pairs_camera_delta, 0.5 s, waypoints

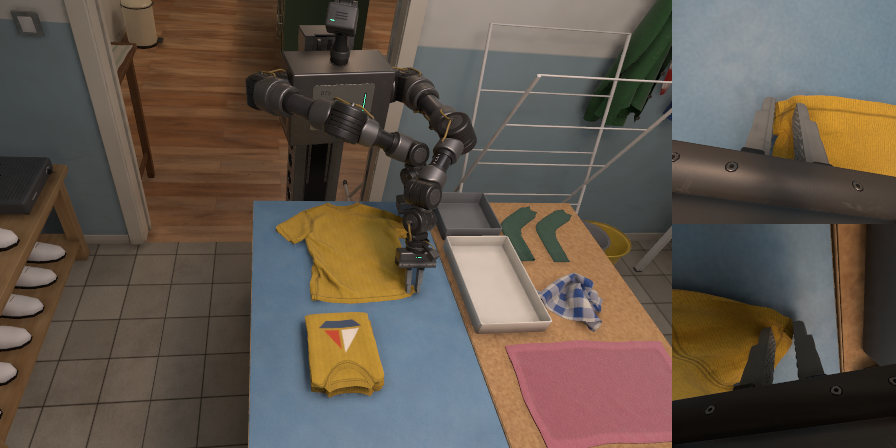R 262 -1 1577, 8 71 70, 99 -13 3, 20. L 226 190 1373, -5 96 27, -99 0 -16, 19. Base. Camera 1889, 11 -72 -68

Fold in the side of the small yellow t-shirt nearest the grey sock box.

R: position x=+1 y=+2 z=+2 rotation rx=+0.3 ry=+0.2 rz=+0.6 grip=-12 | L: position x=+1 y=+2 z=+2 rotation rx=+0.1 ry=+0.0 rz=-0.4 grip=-12 | base forward=+0 left=+0 turn_left=+0.0
